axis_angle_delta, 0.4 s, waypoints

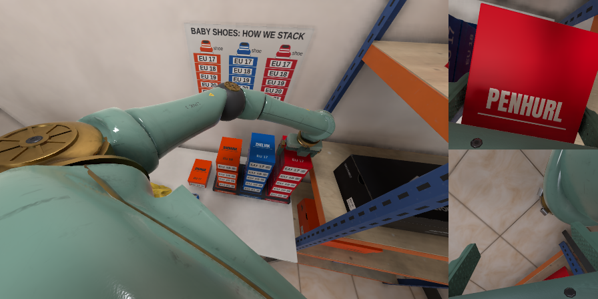R 26 -310 561, 0 1 -100, 1 100 1, 110. L 570 82 1006, 19 10 -98, 50 -86 0, 110. Base. Head 41 50. Camera 86 50 1507, 48 42 -77, 65 -76 0

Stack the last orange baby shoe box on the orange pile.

right position: 0.0 0.0 0.0
left position: -0.1 0.0 1.8
